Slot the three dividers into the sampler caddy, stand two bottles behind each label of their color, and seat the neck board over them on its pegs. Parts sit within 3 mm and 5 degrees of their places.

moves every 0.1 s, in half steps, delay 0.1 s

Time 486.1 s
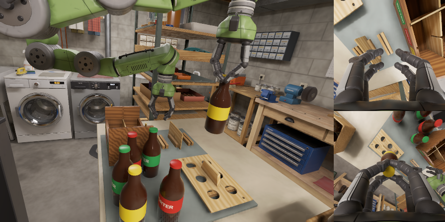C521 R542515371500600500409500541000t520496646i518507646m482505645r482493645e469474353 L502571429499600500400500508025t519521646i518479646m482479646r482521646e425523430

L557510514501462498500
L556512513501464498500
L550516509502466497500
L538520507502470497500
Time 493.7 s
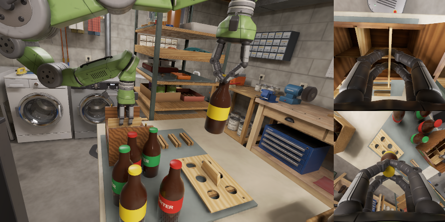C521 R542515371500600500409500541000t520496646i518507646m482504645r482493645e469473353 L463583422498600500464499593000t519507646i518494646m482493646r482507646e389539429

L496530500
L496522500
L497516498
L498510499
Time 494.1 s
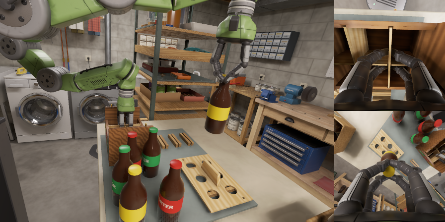C521 R542515371500600500409500541000t520496646i518507646m482504645r482493645e469473352 L462588422498600500464500593000t519507646i518494646m482493646r482507646e388542430

L497504501
hold
hold
R486500508500502500500 Lt500482490i500528483m500523487r500477488
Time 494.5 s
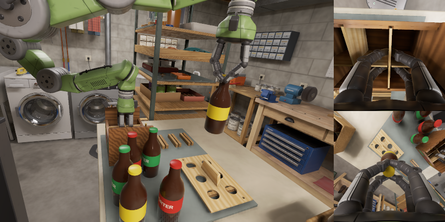C521 R542515371500600500409500541000t520496646i518507646m482504645r482493645e469473352 L463589422498600500464500593000t519507646i518494646m482493646r482507646e388543430

R475508518500504500500 Lt500494497i500510496m500508497r500492497
R460520535497508501500 L496498500t500501500i500499500m500499500r500501500
R447530550496510502500 L496496500t500501500i500499500m500499500
R438536561496512502500 L497484501t500501500i500498500m500498500r500501500
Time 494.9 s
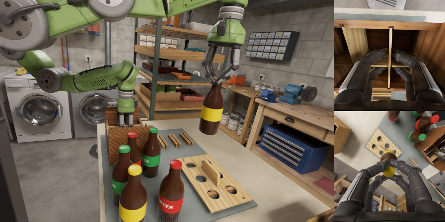C521 R536518376500600499411500545000t520496646i518507646m482504645r482493645e466477355 L462589421498600500464500593001t519509646i518492647m482492646r482509646e388543430

R433538565496512502500 L497466501t500502500r500502500
R431540564496512502500 L496438500501500494500t500506500i500494500m500494500r500505500
R432540562496514502500 L495416497502500489500t500510500i500489500m500490500r500510500
R435540561496514502500 L491406495500500484500t500508500i500491500
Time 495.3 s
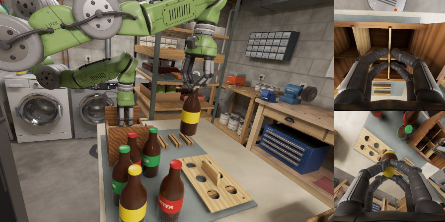C521 R523528390498600496415501553000t520496646i518507646m482504645r482493645e458488361 L462579422501600500464500593009t519513646i518488647m482488646r482512646e388539430

R440536560496512502500 L485410498501500479500i500494500
R447530552496510502500 L473420510503500476500
R457522544496508502500 L459428525504500474500
R469514528 L448442539505500473500
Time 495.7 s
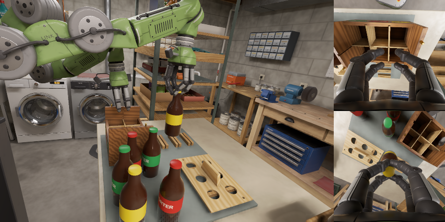C521 R511536402497600493420501560000t520496646i518507646m482504645r482493645e451495367 L459561423518598501464505593023t519519646i518481647m482481646r482519646e381534430

R479506515 L442452546505500468500
R491500504500502500500 L443462547506500471500
R497496498 L450470540506500478500
L467480527506500487500
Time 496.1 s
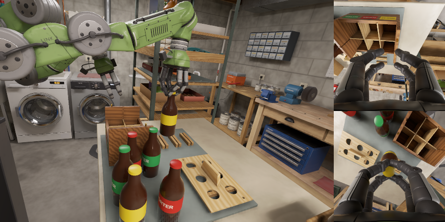C521 R508538406496600492421502562000t520496646i518507646m482504645r482493645e449497370 L448550433539592504466510594023t519520646i518481647m482480646r482520646e363538431

L481488516503500495500
L489494507501500498500
L495498501
hold
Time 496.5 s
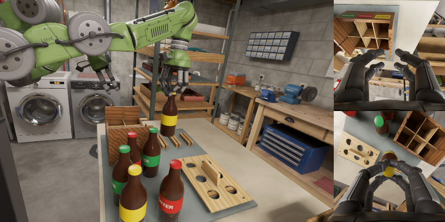C521 R508538406496600492421501562000t520496646i518507646m482504645r482493645e449497370 L445548436544590505467511594023t519520646i518481647m482480646r482520646e357540429

hold
hold
B492499506
B479498515
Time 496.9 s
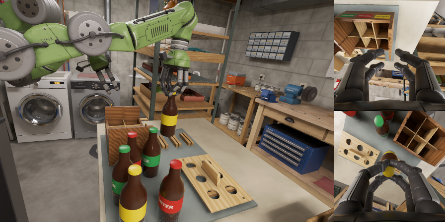C521 R508538406496600492421501561000t520496646i518507646m482504645r482493645e449497370 L445548437543590506467510594023t519520646i518480647m482480646r482520646e357540429

B465497525
B453496533
B444494540
B441493542
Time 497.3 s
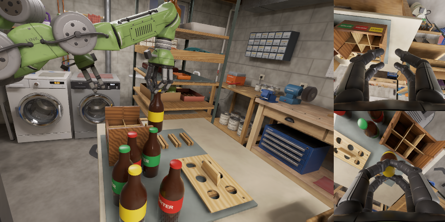C521 R491538414496600492416501555000t520496646i518507646m482504645r482493645e435497372 L425548439543590509459510591023t519520646i518480647m482480646r482520646e340540425

B441493542
B446494539
B455495533
B468497524
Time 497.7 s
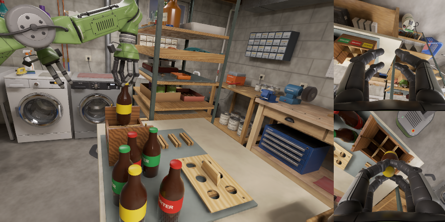C521 R459537422498600492410502544000t520496646i518507646m482504645r482493645e412498375 L391548439542590514449510585023t519520646i518480647m482480646r482520646e311540416

B482498514
hold
hold
hold
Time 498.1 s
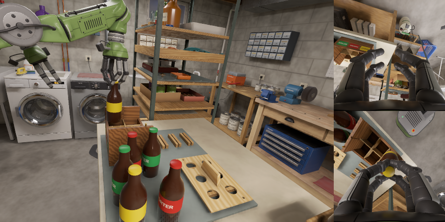C521 R452538424498600492409502541000t520496646i518507646m482504645r482493645e403498375 L383548438541590516445510583023t519520646i518480647m482480646r482520646e300540411

hold
hold
hold
hold
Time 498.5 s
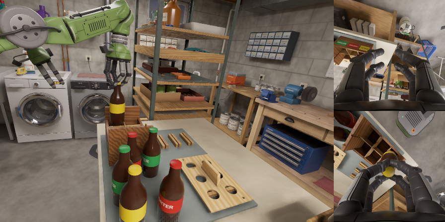C521 R453538424498600492409501541000t520496646i518507646m482504645r482493645e403498375 L384548439541590516445510583023t519520646i518480647m482480646r482520646e300540411

hold
hold
hold
R500502504
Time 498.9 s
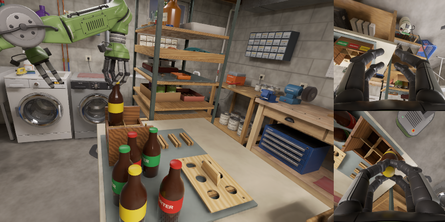C521 R453538424498600492409501541000t520496646i518507646m482504645r482493645e403498375 L384548439541590516445510583023t519520646i518480647m482480646r482520646e300540411

R497506510
R495506509
R494502506e501500505
R496504502e501498503
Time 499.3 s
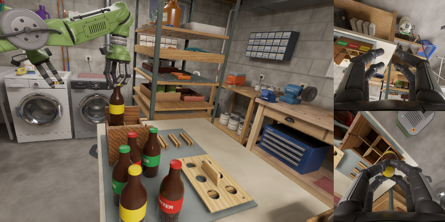C521 R453540426498600491409501541000t520496646i518507646m482504645r482493645e404499376 L384548439541590516445510583023t519520646i518480647m482480646r482520646e300540411

R499508497
R500514496e500508500
R499518497e498510499
R498532496e498520499
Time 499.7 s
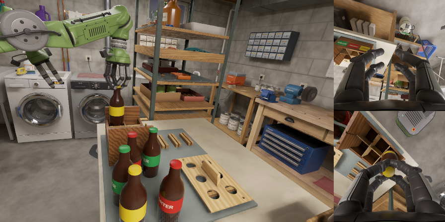C521 R453543426498600491409502541000t520496646i518507646m482504645r482493645e404500376 L384548439541590516445510583023t519520646i518480647m482480646r482520646e300540411

R498544496e497526498
R498554496e497530498
R498554496
R497544498
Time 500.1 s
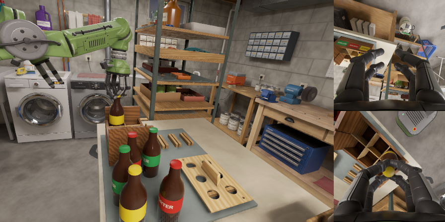C521 R453554426498600491409501541000t520496646i518507646m482504645r482493645e403505376 L384548439541590516446510583023t519520646i518480647m482480646r482520646e301540411

R499526497
R498516496
R498508496
R497506498
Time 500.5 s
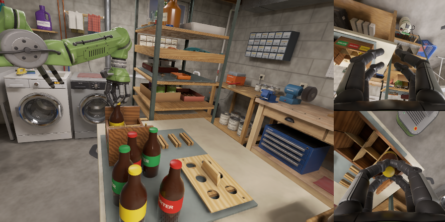C521 R453561426498600491409501541000t520496646i518507646m482504645r482493645e403511375 L384548439541590516445510583023t519520646i518480647m482480646r482520646e301540411

R498504499
hold
hold
hold
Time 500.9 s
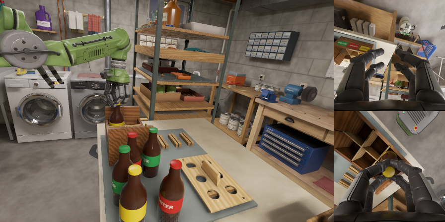C521 R452561427498600492409502541000t520497646i518507646m482504645r482493645e403511375 L383548439541590516445510583023t519520646i518480647m482480646r482520646e301540411

R499504495t499512493i500482490m500485491r500516492
R499504495t499499497i500496496m500498497r500503497
R499502495t499485500i500512500m500514501r500488501
R500498496t499484501i500517501m500520502r500483502
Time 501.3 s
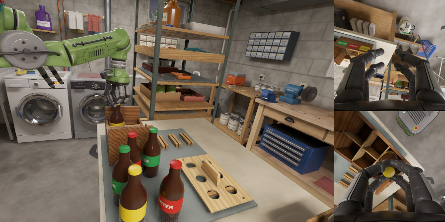C521 R453562427498600492409502541000t520495645i518507645m482505644r482492644e403512375 L384548439541590516445510583023t519520646i518480647m482480646r482520646e301540411

R499484497t499479502i500518502m500520502r500482502
R499468497t499488501i500510501m500511501r500489501
R500450493t500495500r500496500
R504440481
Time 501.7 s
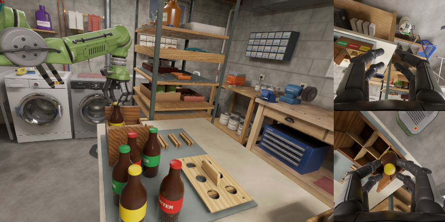C521 R453558426498600492409502541034t518474647i518524646m482525646r482475646e403510375 L384548439541590516445510583023t519520646i518480647m482480646r482520646e301540411

R516446463503500499500t500501500
R528458442t500501500
R540474422
R549484411502500501500
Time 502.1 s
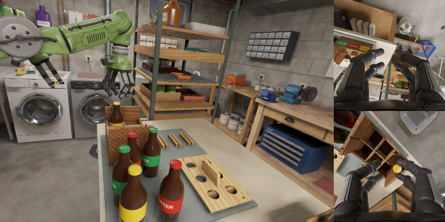C521 R457547418499600493409502541034t519475646i518525646m482525646r482475646e404504371 L383548439541590516446510583023t519520646i518480647m482480646r482520646e301540411

R553492404
R555496405
R556502408501500498500
R555504409
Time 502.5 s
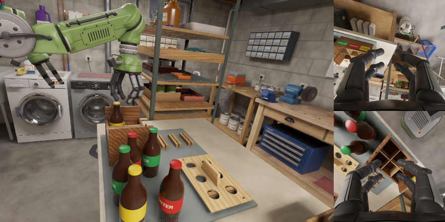C521 R469546398498600495409501541034t519475646i518525646m482525646r482475646e408503361 L384548438541590516446510583023t519520646i518480647m482480646r482520646e301540411

R556504412
R558506411500500500500
R558508411501500498500e531492460
R558508411e531492460
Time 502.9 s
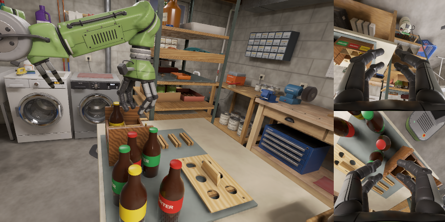C521 R482547378498600496409500541034t519475646i518525646m482525646r482475646e414503352 L384548438541590516446510583023t519520646i518480647m482480646r482520646e301540411

R558508411501500498500
R557510410503500499500
R557508413
R557508413502500497500
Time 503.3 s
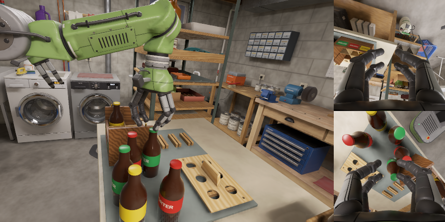C521 R495550359498600497409499541034t519475646i518525646m482525646r482475646e421502343 L384548438541590516446510583023t519520646i518480647m482480646r482520646e301540411

R556510415
R555510416
R547510430502500497500
R538510446
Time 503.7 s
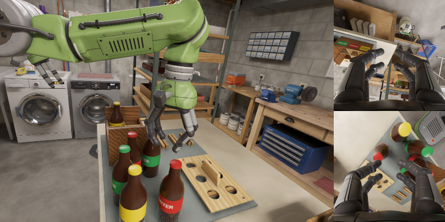C521 R507552341499600498409499541034t519475646i518525646m482525646r482475646e431499335 L384548438541590516446510583023t519520646i518480647m482480646r482520646e300540411

R522510467502500497500e520504482 Le502498501
R509510485
R499506497501500498500
hold
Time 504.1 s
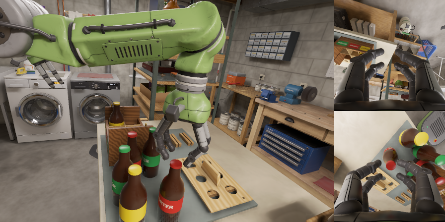C521 R512555335499600500409499541034t519475646i518525646m482525646r482475646e435498330 L384548438541590516445510583023t519520646i518480647m482480646r482520646e300540411

hold
hold
R497500501
hold
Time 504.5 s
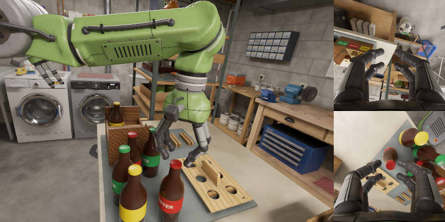C521 R512555335500600500409500541034t519475646i518525646m482525646r482475646e435498330 L384548438541590516445510583023t519520646i518480647m482480646r482520646e300540411

R496502500t500504500i500496500m500496500r500504500
R492508502
R492518502t500504500i500496500m500496500r500504500
R493526503t500504500i500496500m500496500r500504500
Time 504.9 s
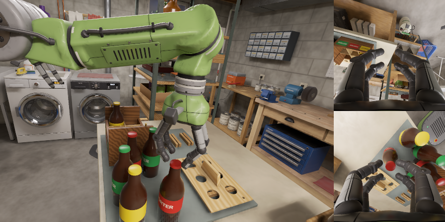C521 R512557335500600500409500541027t519479646i518522646m482522646r482478646e435500330 L384548438541590516445510583023t519520646i518480647m482480646r482520646e300540411

R495526501t500504500i500496500m500496500r500504500e495510501
R495524501t500504500i500496500m500496500r500504500
R497516501t500504500i500496500m500496500r500504500
R497510501t500504500i500496500m500496500r500504500
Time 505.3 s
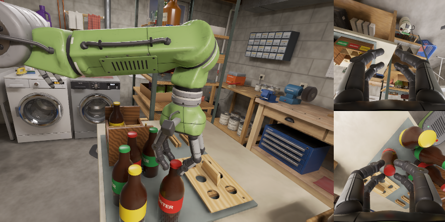C521 R511563335499600500409499541018t519484646i518517646m482517646r482482646e434502330 L384548438541590516445510583023t519520646i518480647m482480646r482520646e300539411

R497502501t500504500i500496500m500496500r500504500
Rt500504500i500496500m500496500r500504500
Rt500504500i500496500m500496500r500504500
Rt500504500i500496500m500496500r500504500
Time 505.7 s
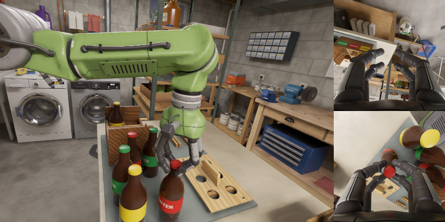C521 R511564335500600500409500541008t519489646i518513646m482513646r482487646e434503330 L384548438541590516445510583023t519520646i518480647m482480646r482520646e300540411

Rt500504500i500496500m500496500r500504500
Rt500504500i500496500m500496500r500504500
Rt500504500i500495500m500495500r500504500
Ri500495500m500495500r500504500
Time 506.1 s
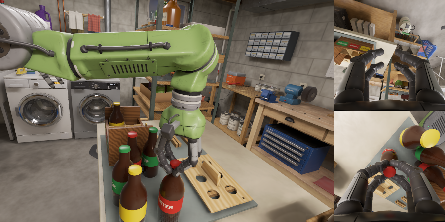C521 R511564335500600500409500541000t519493647i518509647m482509647r482491646e434503330 L384548438541590516445510583023t519520646i518480647m482480646r482520646e300540411

Rt500501499i500498499m500498499r500501499
R496498502t500508496i500489495m500489495r500510495
Rt500514493i500481490m500481490r500519491
Rt500517491i500477487m500476487r500523488
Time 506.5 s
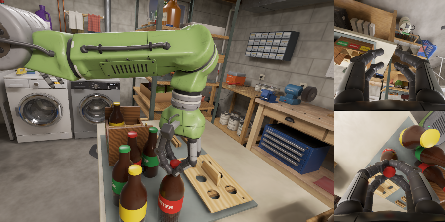C521 R511564335500600500409500541000t519494646i518507646m482507646r482493646e434503330 L384548438541590516445510583023t519520646i518480647m482480646r482520646e300540411

Rm500478488
hold
R497494501
R497480501
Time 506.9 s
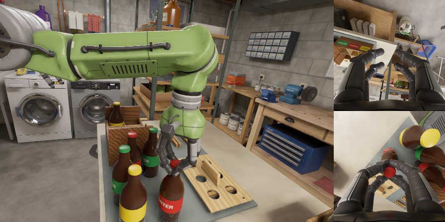C521 R511564335500600500409500541000t519495646i518506646m482506646r482495645e434503330 L384548438541590516445510583023t519520646i518480647m482480646r482520646e300540411

R496460502
R492428509499500497500
R484400518
R473388528499500497500
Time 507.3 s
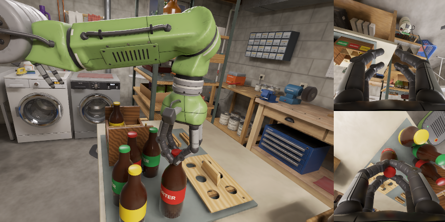C521 R511554337501600500409501541000t519495646i518506646m482506646r482495645e434500331 L384548438541590516445510583023t519520646i518480647m482480646r482520646e300540411

R466390540e486464520
R461398549501500498500e483466525
R459404557502500497500
R456410562
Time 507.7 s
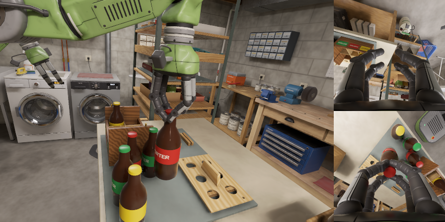C521 R505532345503600501409503541000t519495646i518506646m482506646r482495645e430493334 L384548438541590516445510583023t519520646i518480647m482480646r482520646e300539411

R453418570501500498500
R449428577500500496500
R445440584503498495500
R440458588
